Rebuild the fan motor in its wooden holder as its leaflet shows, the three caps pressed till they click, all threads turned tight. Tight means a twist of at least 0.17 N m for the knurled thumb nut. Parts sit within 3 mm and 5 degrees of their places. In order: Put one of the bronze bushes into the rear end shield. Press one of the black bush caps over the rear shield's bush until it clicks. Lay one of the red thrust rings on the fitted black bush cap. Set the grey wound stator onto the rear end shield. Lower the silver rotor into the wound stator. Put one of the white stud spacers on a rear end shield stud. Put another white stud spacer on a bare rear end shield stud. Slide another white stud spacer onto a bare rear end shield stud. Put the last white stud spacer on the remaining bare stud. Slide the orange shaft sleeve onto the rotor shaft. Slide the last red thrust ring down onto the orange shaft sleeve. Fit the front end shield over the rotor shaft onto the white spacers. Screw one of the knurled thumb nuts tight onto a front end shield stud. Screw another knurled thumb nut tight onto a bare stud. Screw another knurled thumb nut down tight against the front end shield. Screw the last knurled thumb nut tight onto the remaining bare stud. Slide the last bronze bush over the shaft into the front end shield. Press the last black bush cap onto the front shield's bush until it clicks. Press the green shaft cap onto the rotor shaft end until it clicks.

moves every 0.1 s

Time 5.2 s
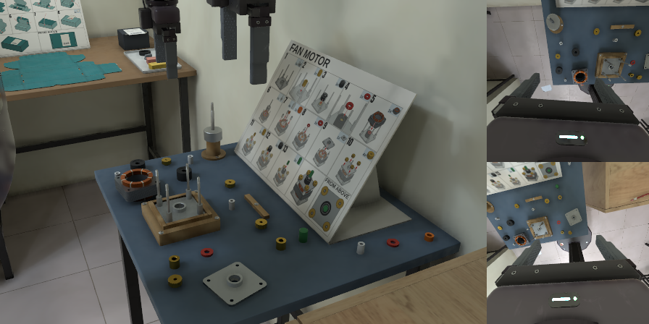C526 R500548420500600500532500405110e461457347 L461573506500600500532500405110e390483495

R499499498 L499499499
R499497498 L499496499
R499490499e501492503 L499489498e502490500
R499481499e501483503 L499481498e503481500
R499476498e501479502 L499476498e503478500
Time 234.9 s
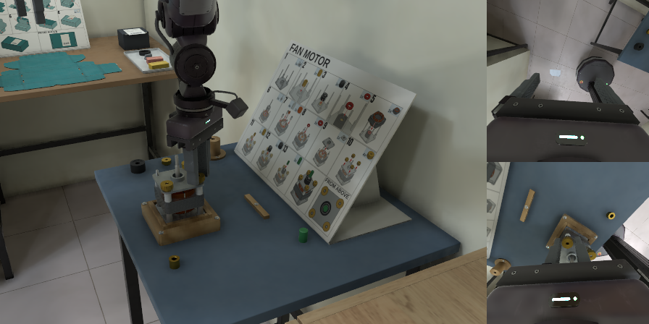C526 R480608452501600500463500407027e489497390 L372559564500600500565500424110e310469527

R500500499500470500500
R500499499500490500500
hold
R500500498500500500473
R500500499
hold
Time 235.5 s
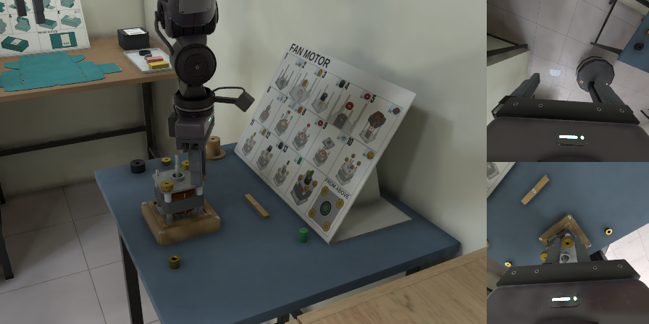C526 R480608452501600500489500401027e489496391 L372559564500600500565500424110e310469527

hold
hold
hold
R499499498500504500500
R499499498500523500500
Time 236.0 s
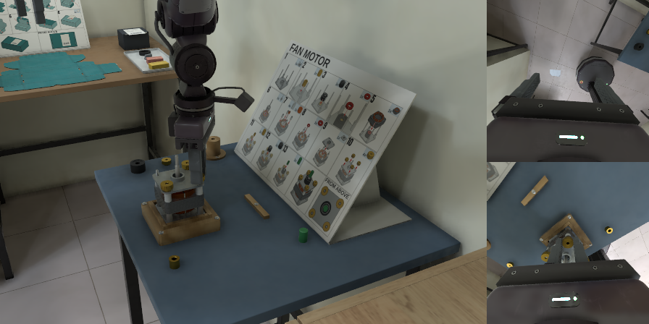C526 R480608452501600500482500402021e489496391 L372559564500600500565500424110e310469527

R499500498500542500500
R499499498500551500500
R499499498501553500500
R499500498501553500500e501508497
R499500498500553500500
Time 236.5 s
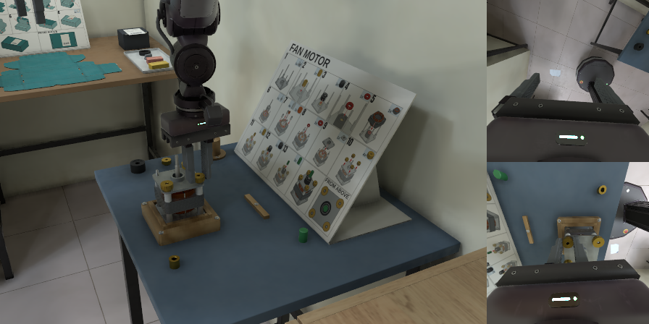C526 R480608452501600500413500451021e490501388 L373559564500600500565500424110e310469527

R499500498500553500500
R499499498501553500500
R500500498501552500500
R500500498500553500500e501507498
R500499498500553500500
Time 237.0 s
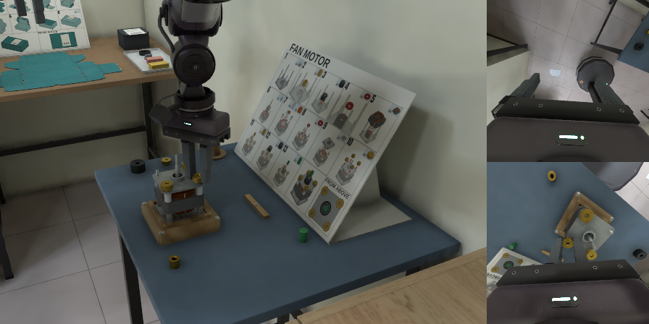C526 R480608452501600500417500556021e490506386 L372559564500600500565500424110e310469527

R499499498500553500500
R499499498500553500500
R499500498500553500500e500507499 Le503499500
R500500498501553500500
R500499498501553500500
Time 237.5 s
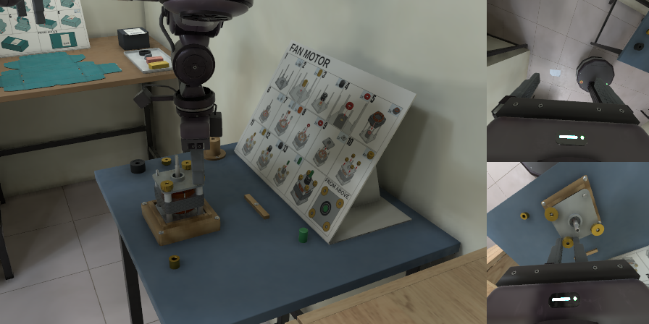C526 R480608452501600500504500600021e490511384 L372559564500600500565500424110e310469527

R500499498500553500500
R500500498500553500500e500504501
R500499498500553500500
R500499498500553500500
R500499498500553500500e500501502
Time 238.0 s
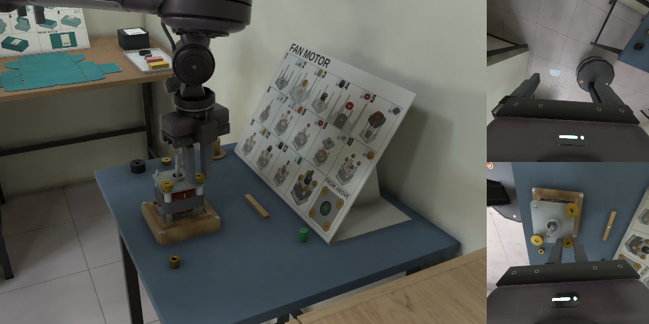C526 R480608452500600500587500550021e490515383 L372559564500600500565500424110e310469527

R500500498500553500500e500497504
R500499498501553500500
R499499498501553500500e500500502
R500499498500553500500e501495503
R500500498500553500500
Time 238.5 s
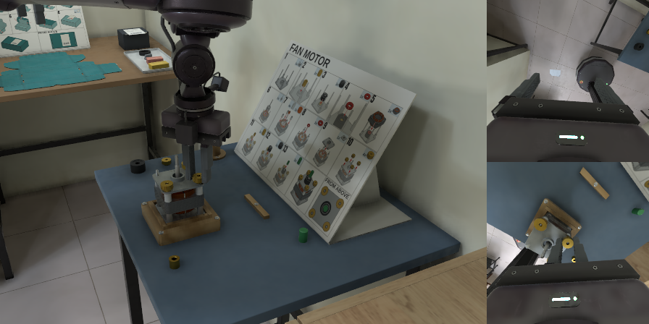C526 R480608452500600500588500453021e490513383 L372559564500600500565500424110e310469527

R500499498500553500500
R500499498500549500510
R500499498500530500506
R500499498500511500500
hold
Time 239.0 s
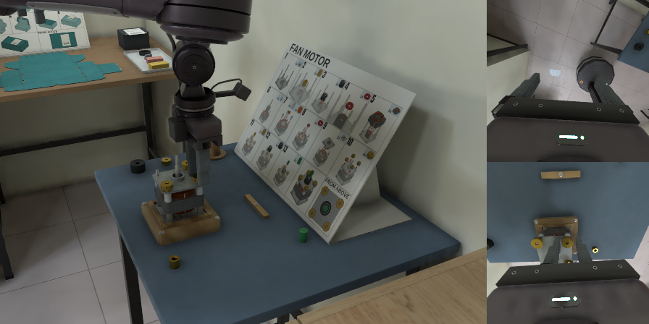C526 R480608452500600500548500412027e490516383 L372559564500600500565500424110e310469527

R499500499
hold
hold
hold
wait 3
R500499499500477500500e501493502
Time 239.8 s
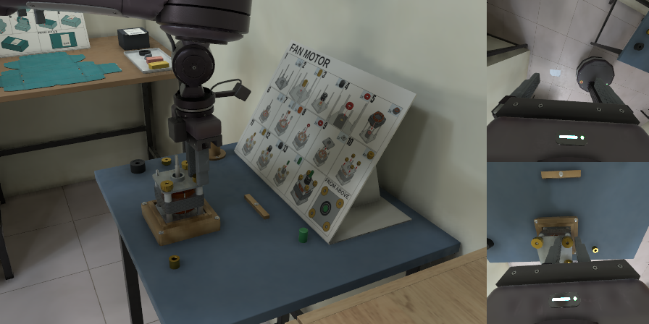C526 R480608452500600500548500412027e490516383 L372559564500600500565500424110e310469527

R500499499500455500500
R500499499500448500500
R499500499500447500500
R499500499500447500500e500493505
R500499499500447500500
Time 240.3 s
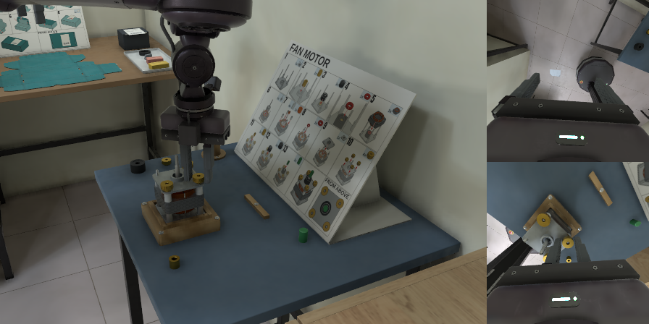C526 R480608452500600500599500487027e490513384 L372559564500600500565500424110e310469527

R500500498500447500500e501491506
R499500499500447500500
R500498499500447500500
R500498499500447500500
R500500498500447500500e500490505
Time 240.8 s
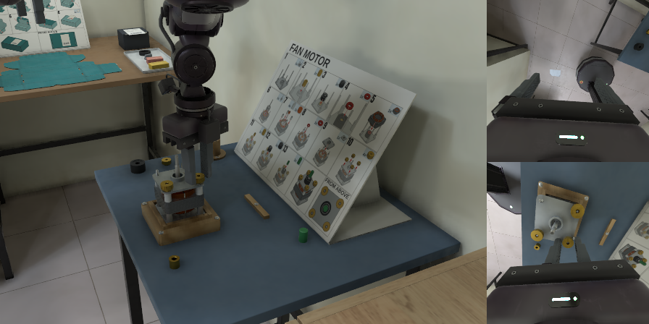C526 R480608452500600500563500578027e491509385 L372559564500600500565500424110e310469527

R500500499500447500500
R499500499500447500500
R499499499500447500500
R500499499500447500500e499489507
R500499499500447500500
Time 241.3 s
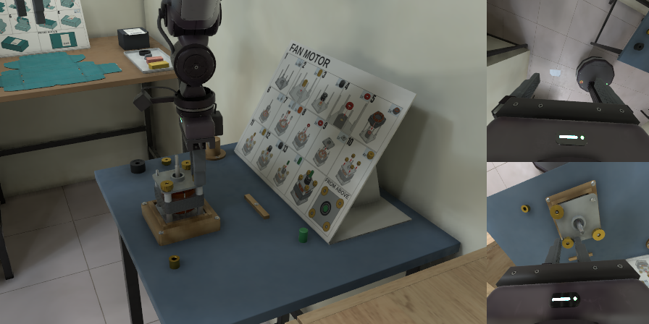C526 R480608452500600500467500595027e490503388 L372559564500600500565500424110e310469527

R500499499500448500500
R500500498500447500500
R499500498500447500500
R499499498500447500500
R500499499500447500500e500498502
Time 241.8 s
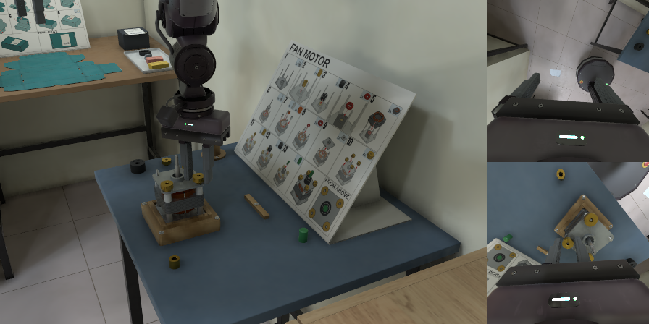C526 R480608452501600500403501523027e490499390 L372559564500600500565500424110e310469527

R500500499500447500500e501504499
R500500499500447500500
R500500498500447500500
R499499499500447500500e500501501
R499499499500448500500
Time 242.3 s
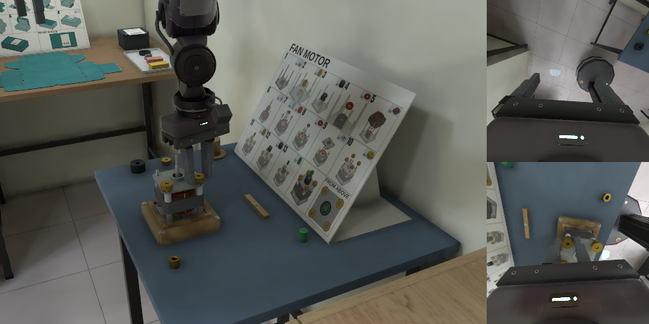C526 R480608452501600500429501429027e490499390 L372559564500600500565500424110e310469527

R500499498500447500500
R500499499500450500500
R500500499500470500500
R500500499500490500500
hold
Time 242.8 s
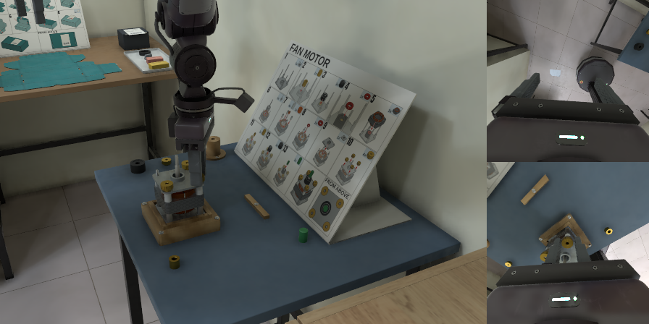C526 R480608452501600500489500401027e489496391 L372559564500600500565500424110e310469527

R500499499500500500473
hold
hold
hold
hold
hold
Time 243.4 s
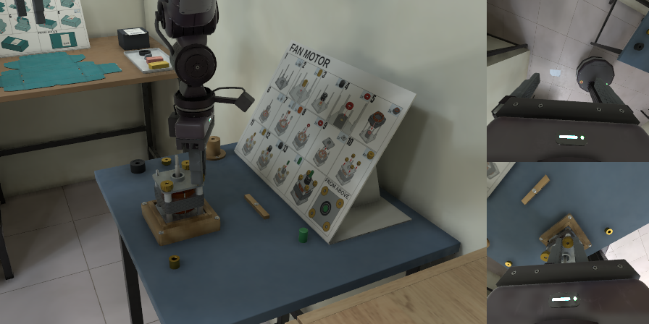C526 R480608452500600500489500401021e489496391 L372559564500600500565500424110e310469527

R499500498500504500500
R499500498500523500500
R499500498500542500500
R499500498500551501500
R499500498500553501500
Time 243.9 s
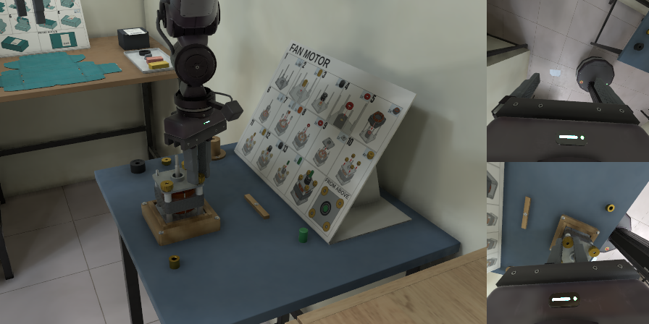C526 R480608452500600500432500427021e490500389 L372559564500600500565500424110e310469527

R499500498500553500500
R499500498500553500500e501508498
R499500498500553500500
R499500498500553500500
R500500498500553500500
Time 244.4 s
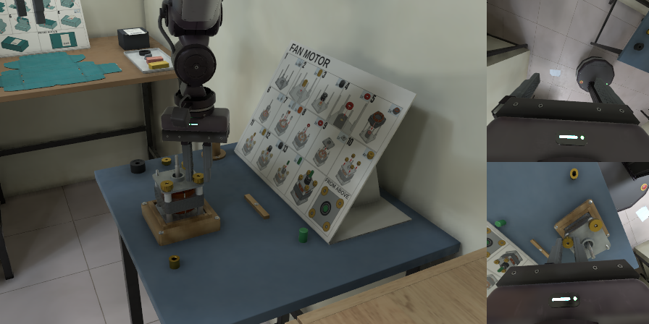C526 R480608452500600500402500519021e490505387 L372559564500600500565500424110e310469527

R500500498500553500500
R500500498500553500500e500506499
R500500498500553500500
R500500498500553500500
R500500498500553500500
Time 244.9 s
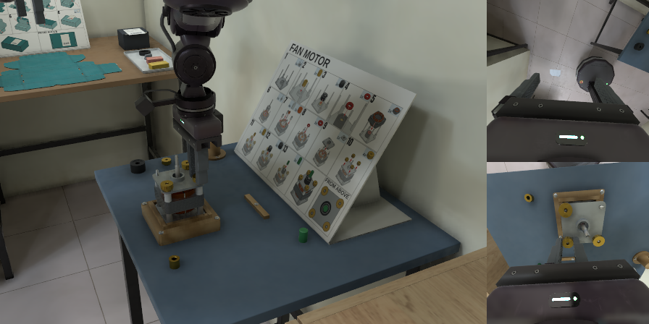C526 R480608452500600500464500593021e491510385 L372559564500600500565500424110e310468527

R500500498500553500500
R500500498500553500500e500505501
R500500498500553500500
R500500498500553500500
R500500498500553500500
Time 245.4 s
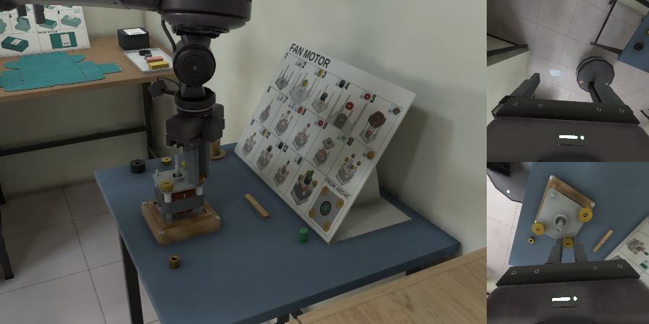C526 R480608452500600500560500580021e490514383 L372559564500600500565500424110e310469527

R500500498500553500500e500500503
R500500498500553500500e500496505
R500500498500553500500
R500500498500553500500
R500500498500553500500e501497503
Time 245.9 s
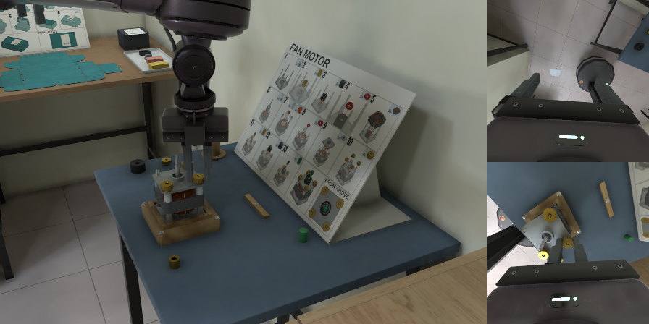C526 R480608452500600500600500491021e490515383 L372559564500600500565500424110e310468527

R500500498500553500500
R500500498500553500500e500501501
R500500498500553500500
R500500498500549500510
R500500498500530500506
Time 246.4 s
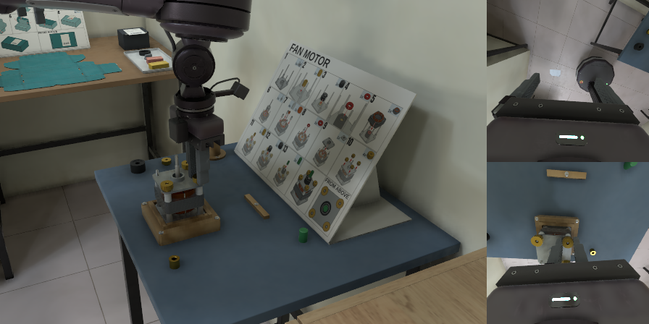C526 R480608452500600500552500414021e490516383 L372559564500600500565500424110e310469527

R500500498500510500500
R499499499500502500500
R499499499
hold
hold
hold
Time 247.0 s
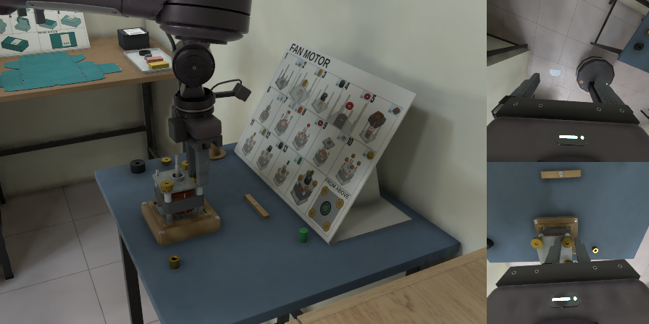C526 R480608452500600500548500412027e490516383 L372559564500600500565500424110e310469527

R500499499500477500500
R500499499500455500500e501492503
R500500499500448500500
R499500499500447500500
R499499499500447500500
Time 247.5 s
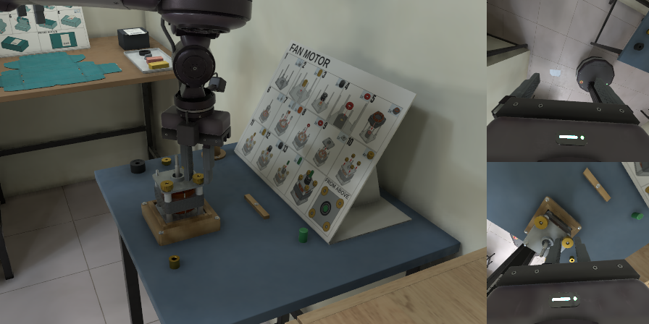C526 R480608452500600500597500478027e490514383 L372559564500600500565500424110e310469527

R499499499500447500500e500493505
R500499499500447500500 Le503500502
R500500499500447500500e501491506
R500500499500447500500
R500498499500447500500
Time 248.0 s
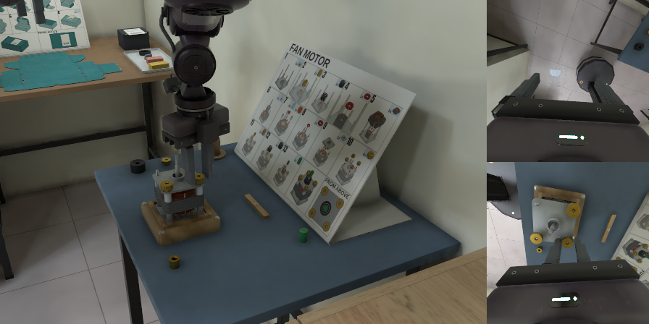C526 R480608452500600500571500571027e491509385 L372559564500600500565500424110e310469527

R499500498500447500500
R499499499500447500500e500490506
R500499498500447500500
R500500499500447500500
R500500499500447500500
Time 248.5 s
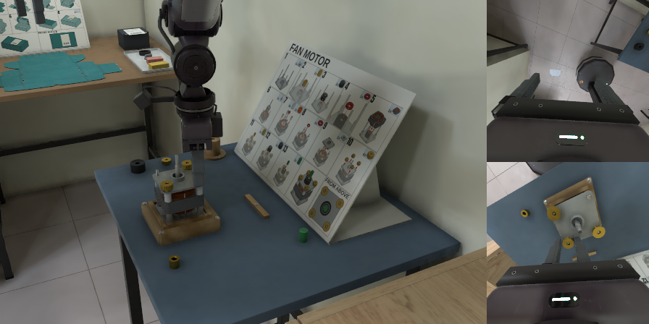C526 R480608452500600500487500599027e490505387 L372559564500600500565500424110e310469527

R500499499500448500500e499490507
R499499499500448500500
R499499499500447500500
R500500498500447500500e499491505
R500500499501447500500
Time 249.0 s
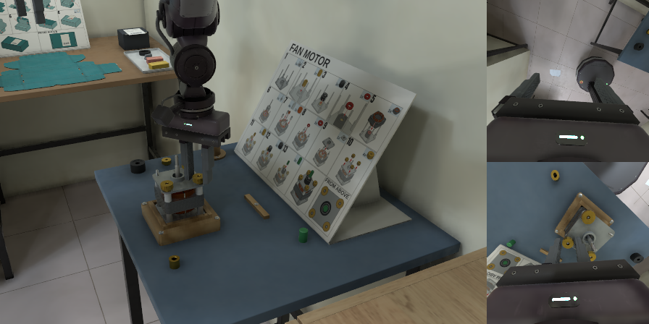C526 R480608452501600500405501533027e490500389 L372559564500600500565500424110e310469527

R500499499500447500500e500498501
R500499498500447500500
R499500498500447500500e500502501
R499500499500447500500
R500500499500447500500e500502502
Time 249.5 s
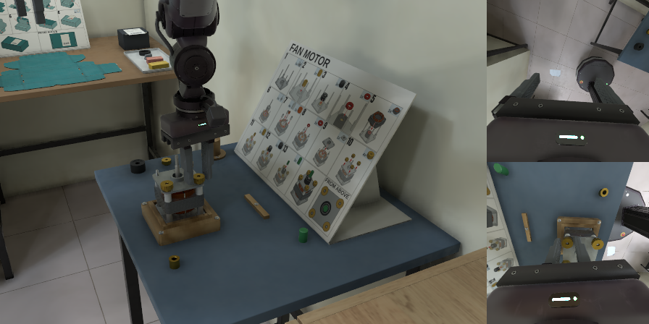C526 R480608452500600500422500437027e490499390 L372559564500600500565500424110e310469527

R500499499500447500500e500502502
R500499498500447500500
R500499498500451500500
R499500499500470500500
R499500499500490500500
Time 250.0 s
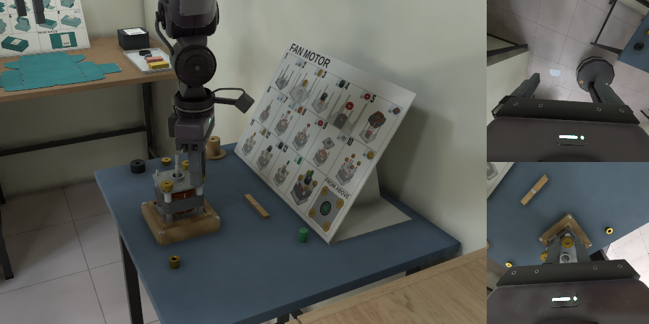C526 R480608452500600500489500401027e489497390 L372559564500600500565500424110e310469527

hold
R500499499500500500473
hold
hold
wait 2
R500500498
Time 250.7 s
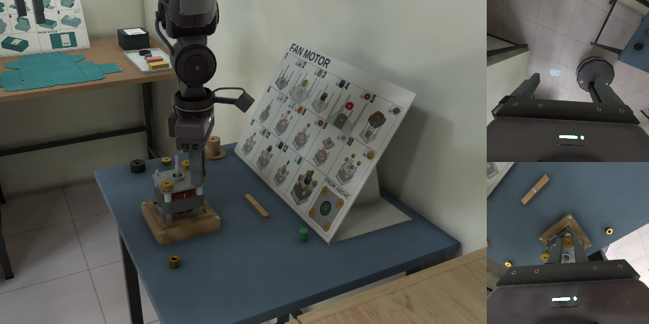C526 R480608452500600500489500401021e489497391 L372559564500600500565500424110e310469527

R500500498500504500500
R500500498500522500500
R500500498500541500500
R500500498500549500500
R500500498500550500500
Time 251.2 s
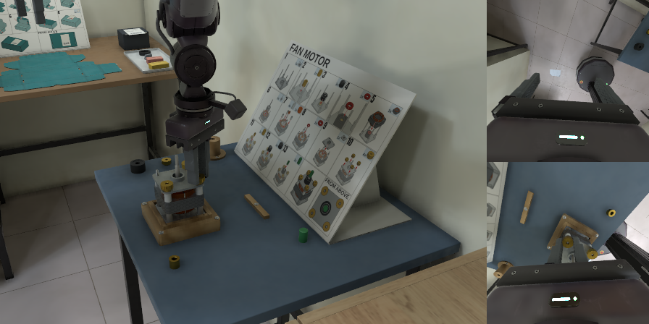C526 R480608452500600500441500419021e490500389 L372559564500600500565500424110e310469527

R500500498500551500500
R500500498500551500500e501508498
R500500498500551500500
R500500498500551500500
R500500498500551500500
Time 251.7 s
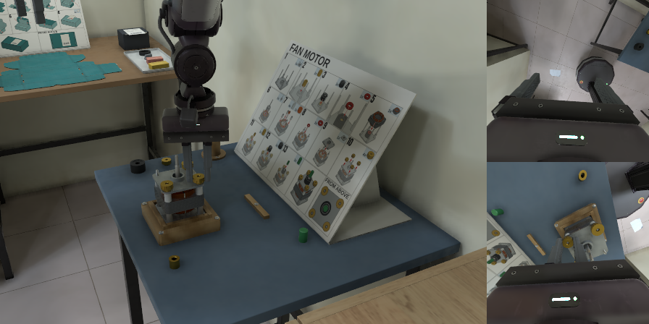C526 R480608452500600500400500503021e490506387 L372559564500600500565500424110e310469527

R499500498500551500500e500507499
R499500498500551500500
R499500498500551500500
R499500498500551500500
R499500498500551500500e500506500
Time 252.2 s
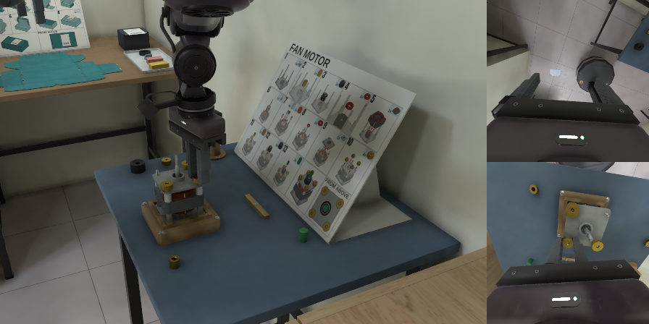C526 R480608452500600500447500585021e491510385 L373559564500600500565500424110e310469527

R499500498500551500500
R499500498500551500500
R499500498500551500500
R499500498500551500500e500504500
R499500498500551500500
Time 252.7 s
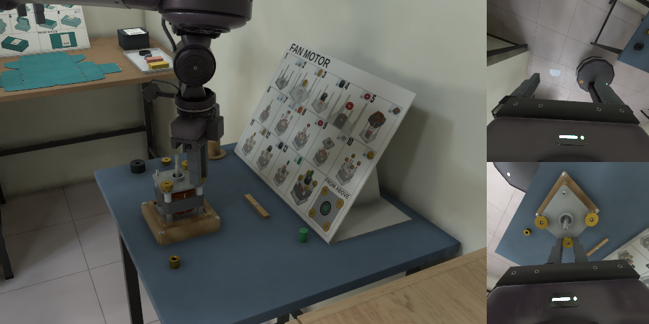C526 R480608452500600500540500592021e490513383 L372559564500600500565500424110e310469527

R499500498500551500500
R499500498500551500500e500500503
R499500498500551500500
R499500498500551500500e500502501
R499500499500551500500e500499504
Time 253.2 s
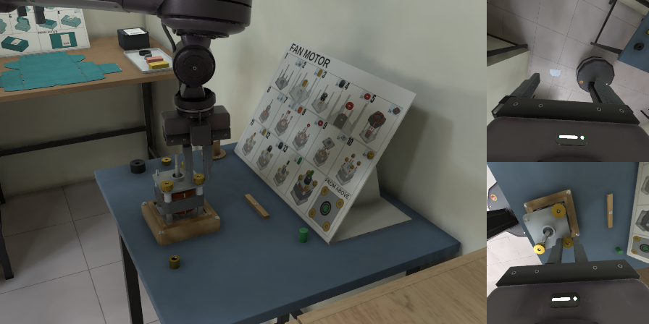C526 R480608452500600500598500518021e490515383 L372559564500600500565500424110e310469527

R499500499500551500500e500497505
R500500499501548500500
R500500499501530500500
R500499499500511500500
hold
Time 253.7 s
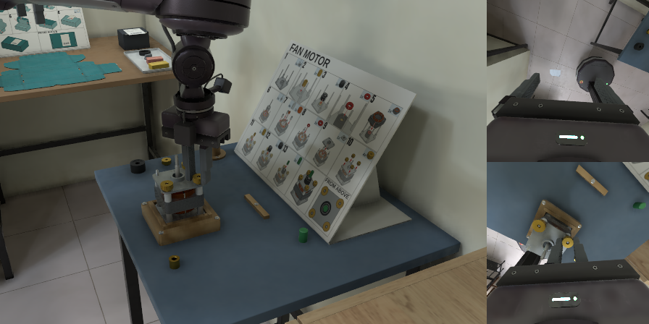C526 R480609452500600500589500455021e490515383 L372559564500600500565500424110e310469527

hold
R500499499500515500500
R500499499500527500500
R500500499501520500500
Re500498502
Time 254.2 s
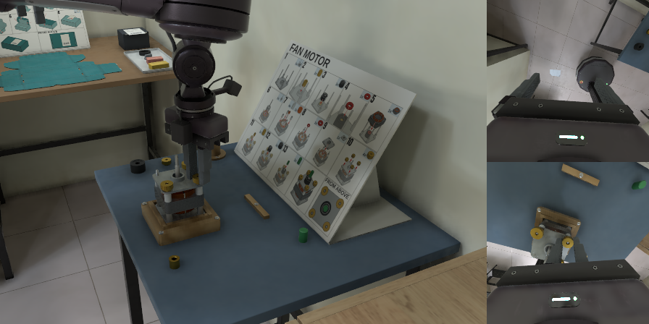C526 R480608452500600500575500434021e490516383 L372559564500600500565500424110e310468527

R500500498500501500500
hold
R500500498500503500500
R500500498500518500500
R500500499500532499510
